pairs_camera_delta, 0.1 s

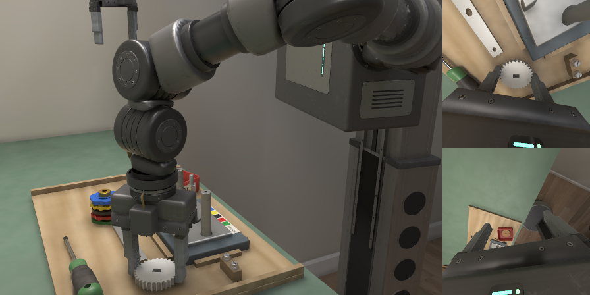R -257 -269 1088, 0 96 30, 49 -26 83, 110. L -93 177 645, 0 95 30, 96 8 -25, 62. Camera 1239, 0 -95 -30

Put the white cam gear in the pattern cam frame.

L: position x=+1 y=+3 z=+0 rotation rx=+0.2 ry=+0.0 rz=-0.1 grip=+10
